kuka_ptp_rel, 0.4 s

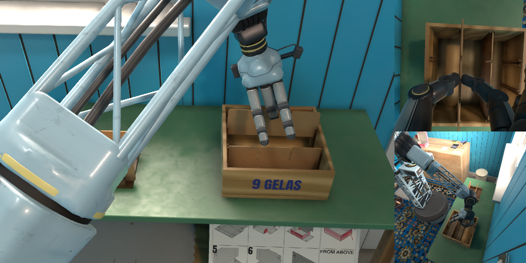R joints 42 59 31 81 -60 55 -162, 770 -407 146, -4 -34 -94, -100 6 2, 0, tips 0 -11 175, 30 119 162, 0 10 176, -30 122 160. Torso joints 548. Camera -69 -206 773, 77 -1 -64, -1 -100 0

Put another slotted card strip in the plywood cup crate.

PTP_REL {A1 -1.39, A2 2.65, A3 -1.96, A4 -0.61, A5 -1.66, A6 -2.02, A7 2.02}
